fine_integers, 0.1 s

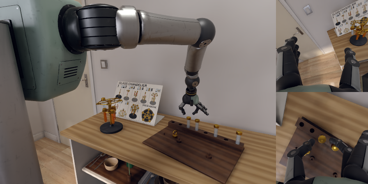R 647 -481 941, 34 3 -94, 15 -99 2, 40, tips 0 -29 145, 23 102 129, 0 28 147, -23 102 129. L 424 410 1218, 89 -24 -38, -40 -81 -44, 126, tips 0 76 145, 23 -74 147, 0 -74 147, -23 -74 147. Base. Camera -352 -468 1345, 92 29 -26, 29 -96 -3
64720,-48139,94092,-30818,-2329,-5485,3953,0,-2928,14507,2303,10237,12945,0,2795,14653,-2303,10218,12946,42374,41044,121760,-23356,9171,-16676,12610,0,7575,14486,2303,-7408,14653,0,-7408,14653,-2303,-7408,14653,0,0,0

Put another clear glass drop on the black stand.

64750,-48146,92076,-30815,-2334,-5600,2991,0,-2444,14507,2303,10234,12956,0,2315,14653,-2303,10204,12956,42412,41044,121753,-23359,9171,-16677,12610,0,7575,14485,2303,-7410,14652,0,-7410,14652,-2303,-7410,14652,12,-9,-1
